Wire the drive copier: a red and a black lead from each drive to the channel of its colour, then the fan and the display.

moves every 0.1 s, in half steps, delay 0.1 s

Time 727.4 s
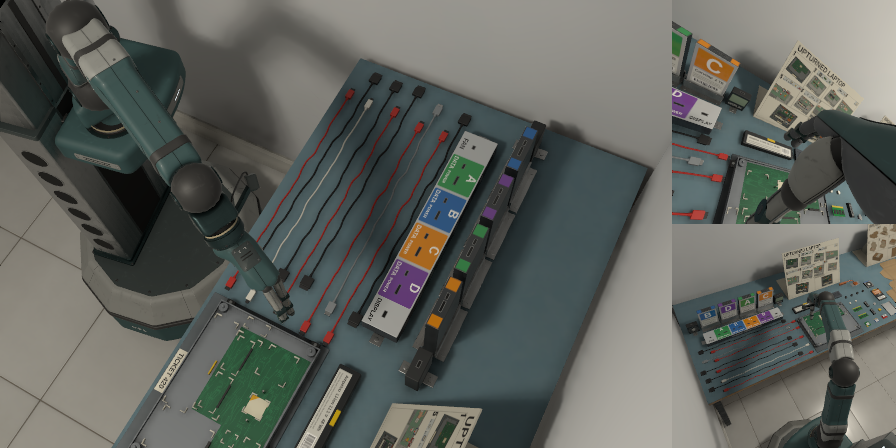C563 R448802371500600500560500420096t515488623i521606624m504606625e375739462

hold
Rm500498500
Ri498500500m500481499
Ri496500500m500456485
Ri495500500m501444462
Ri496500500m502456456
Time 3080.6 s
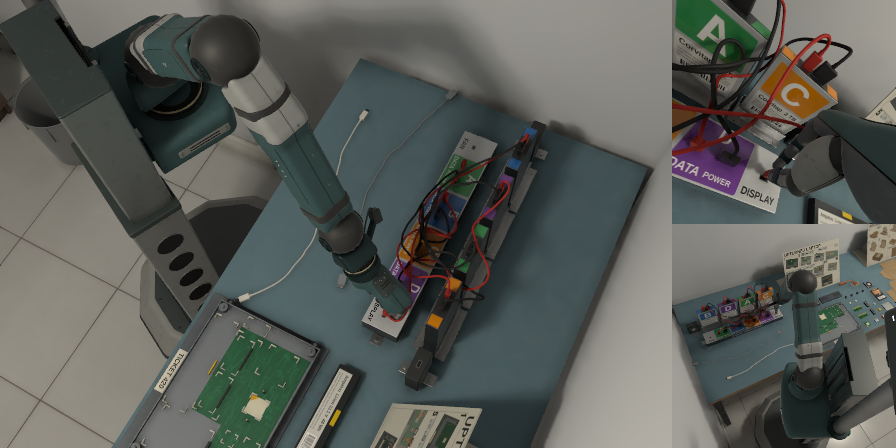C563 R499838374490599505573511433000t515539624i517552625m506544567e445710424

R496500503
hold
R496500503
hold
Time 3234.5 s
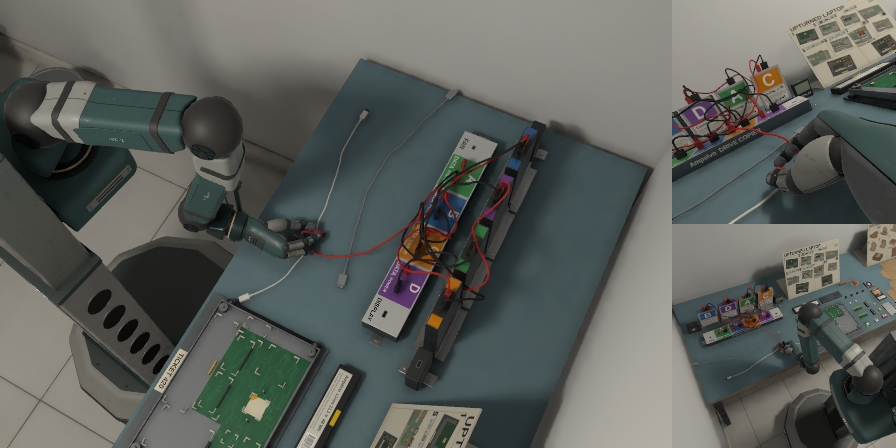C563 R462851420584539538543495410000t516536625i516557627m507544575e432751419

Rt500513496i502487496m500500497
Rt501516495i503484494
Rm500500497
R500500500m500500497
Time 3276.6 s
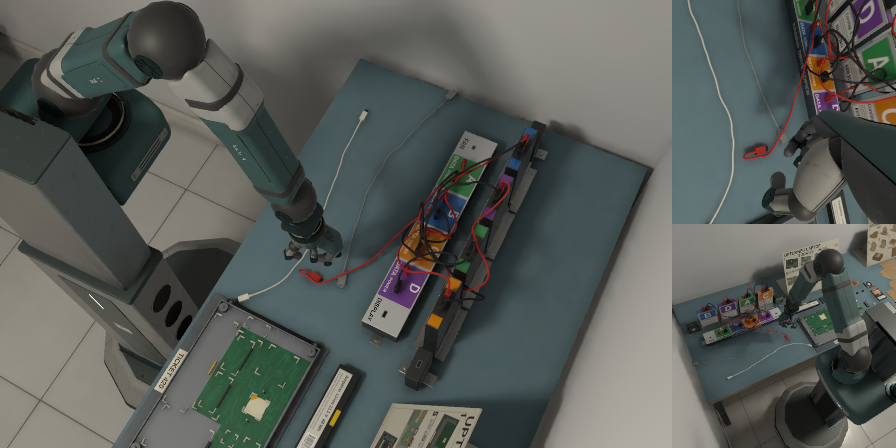C563 R461830396453587487588548504013t517527607i517568607m507543574e431689412

R500500500499532481500
R498500501499534481500
R498502501500534480500
R498502501500532480500
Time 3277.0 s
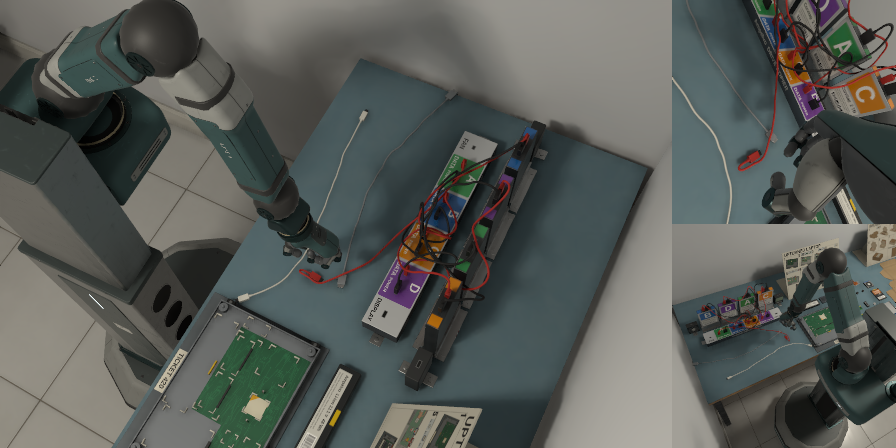C563 R461831396464593497592535482014t517527607i517568607m507543574e429687411

R498504501500532480500
R498504501503532480500
R498504501503532480500
R498502501503530478500
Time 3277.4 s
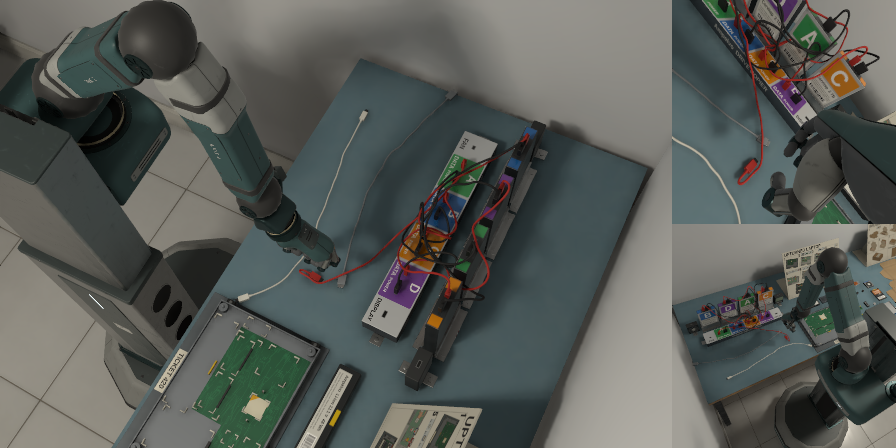C563 R462832397479597506589522460014t517527607i517568607m507543574e429688410

R497500500503530478500
R497500500506530478500
R500500500506530478500
R500502500508530477500
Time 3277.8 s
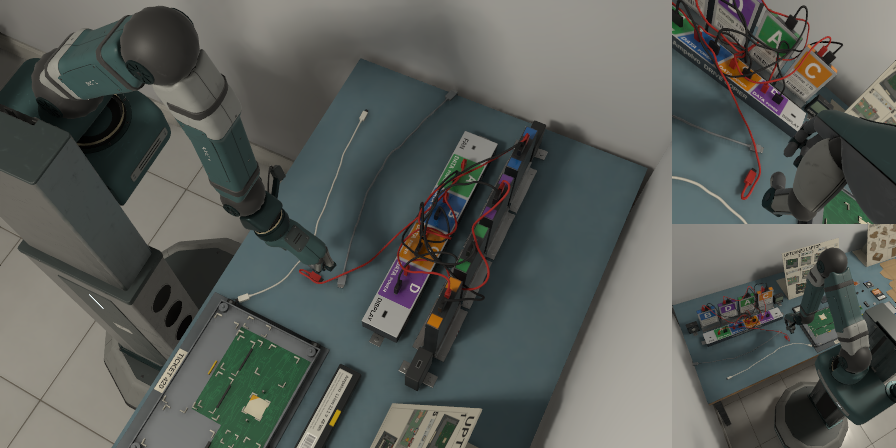C563 R462832397497599513581510442014t517527607i517568607m507543574e430689409

R500502500508530477500
R500504500509528476500
R501506502509528476500
R501506502509526476500
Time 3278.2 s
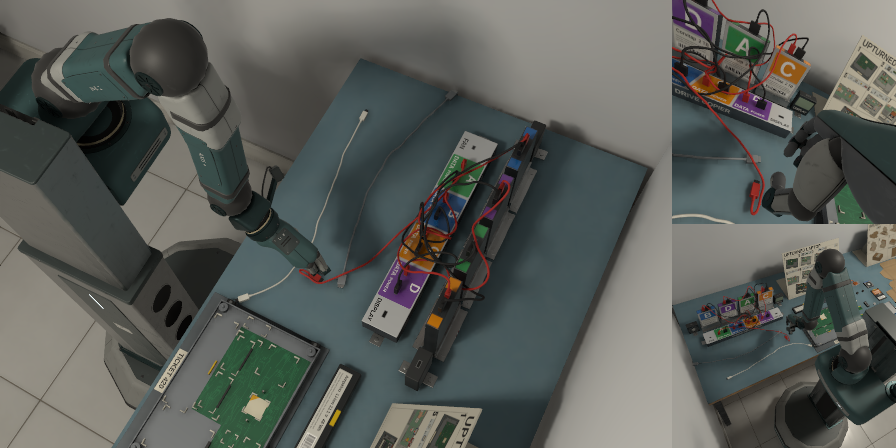C563 R463832397518597518567501426014t517527607i517568607m507543574e433694406

R501506502511526475500
R500506500513526473500
R498506501514526475500
R497504502514524475500
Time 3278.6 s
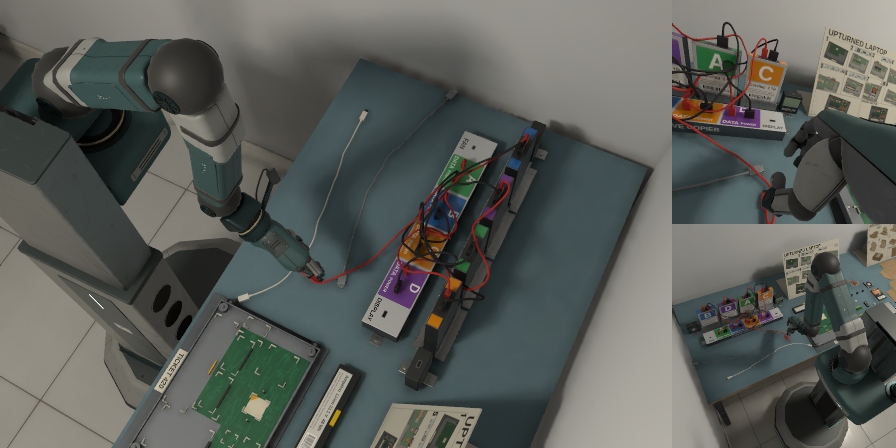C563 R464833398539590521551498414014t517527607i517568607m507543574e437701404

R496500501513524473500
R494498502514524472500
R492496503514522472500
R492496503514520475500
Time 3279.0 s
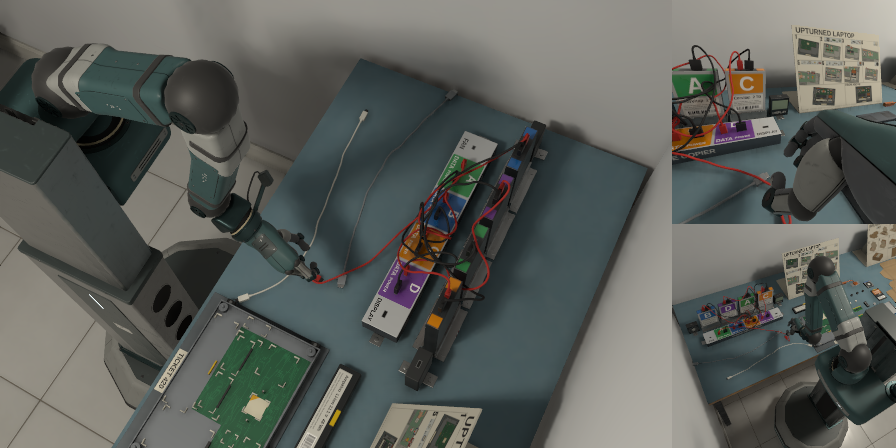C563 R464832398559578521536498407014t517527607i517568607m507543574e440709401

R494498502510512483500
hold
hold
hold
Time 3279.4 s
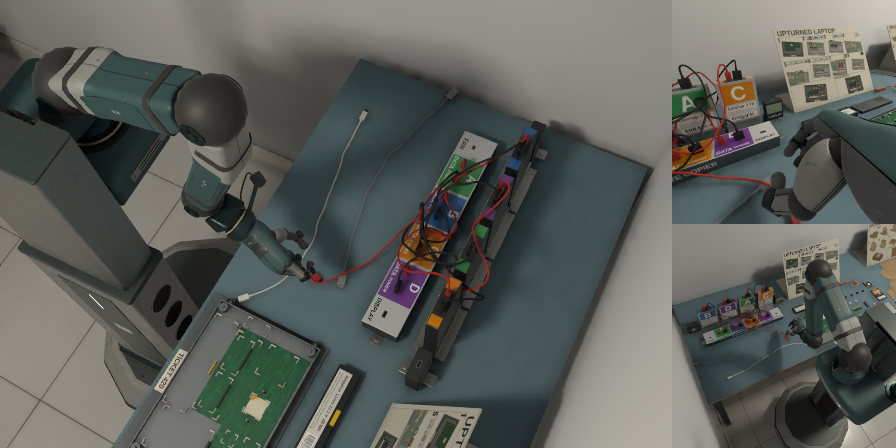C563 R463832398566572521530500405014t517527607i517568607m507543574e441712400

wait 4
B503500498
B512500489
R500498503 B525499477
R501500504 B538499464
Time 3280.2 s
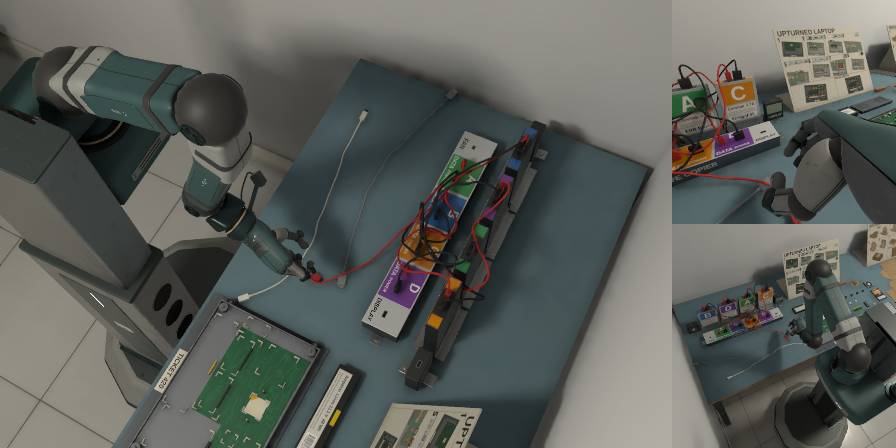C563 R464832399567572520528500404014t517527607i517568607m507543574e443712402

R502500503 B549498455
B556497448
B562497442
R500500500 B564497442
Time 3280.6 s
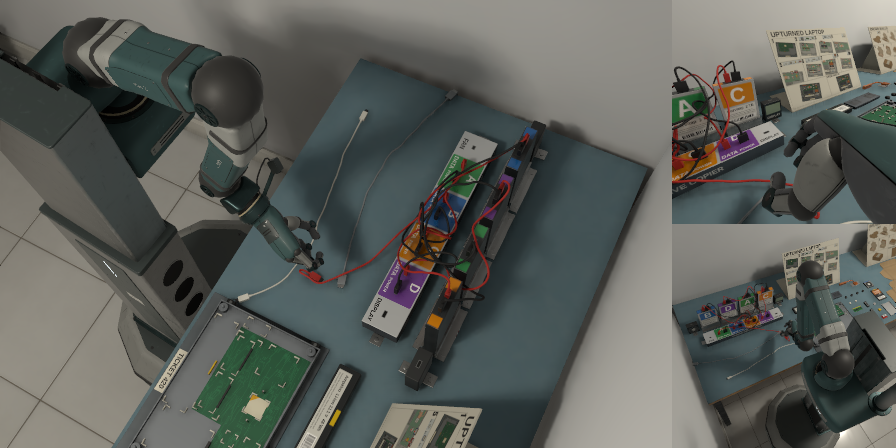C563 R470832404569572510515500401014t517527607i517568607m507543574e450712411

B563497442
B559497444
B553497451
B544498459
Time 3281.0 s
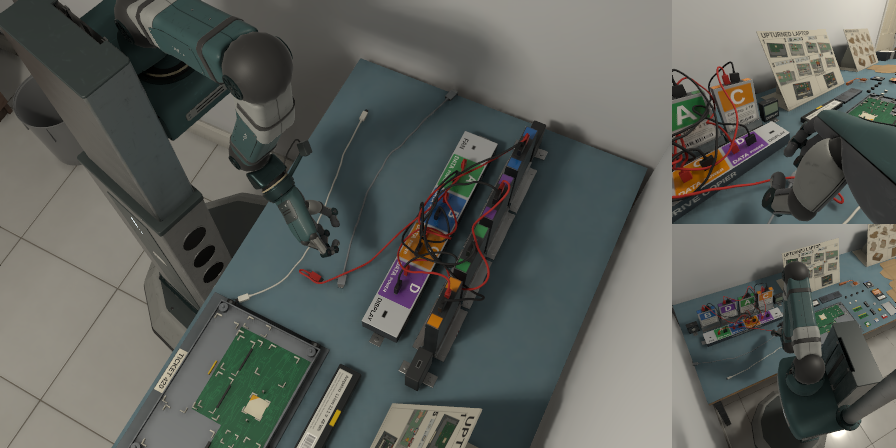C563 R479832410569572498498500400014t517527607i517568607m507543574e460712419

B533499471
B520499483
R498500499
hold
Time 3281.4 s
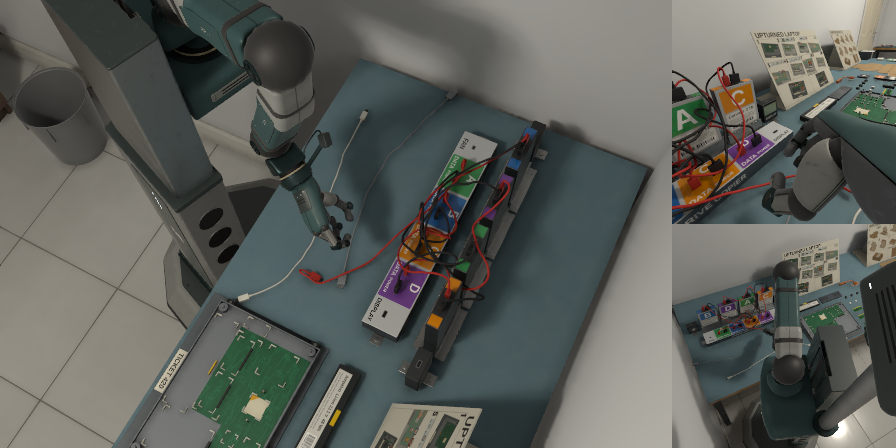C563 R483832412569572493490500401014t517527607i517568607m507543574e464712422

hold
hold
R502500501
hold
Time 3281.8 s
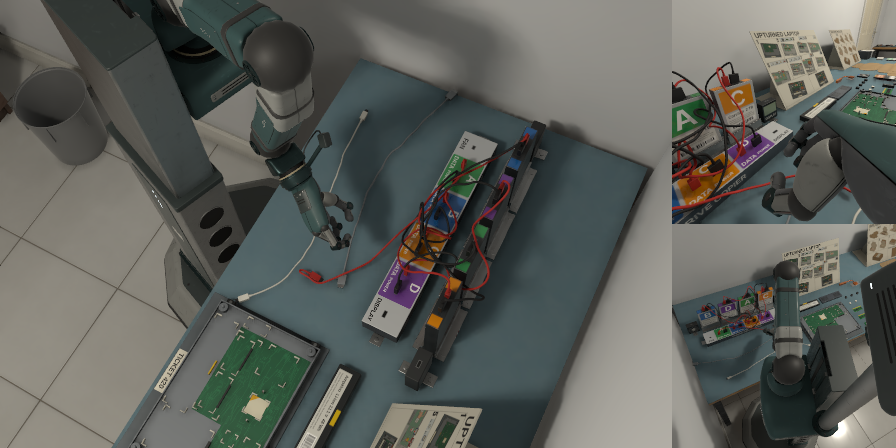C563 R483832412569572493490500400014t517527607i517568607m507543574e464712422

hold
hold
R479518481500508500500
R455536462500518500500
